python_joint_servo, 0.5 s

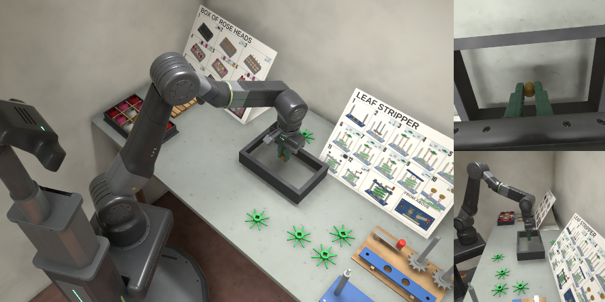R joints 50 39 72 0 68 -20, 370 -465 89, 0 0 -100, 49 87 0, 15. Torso joints 346. Base. Camera -513 -497 1151, 62 16 -77, 25 -97 0
arm.servo_j([0.864, 0.687, 1.253, -0.001, 1.195, -0.347])
arm.gripper.move(0.015)
torso.move(0.346)
base.move(0.000, 0.000, 0.000)

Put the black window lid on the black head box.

arm.servo_j([0.759, 0.530, 1.351, -0.002, 1.255, -0.241])
arm.gripper.move(0.000)
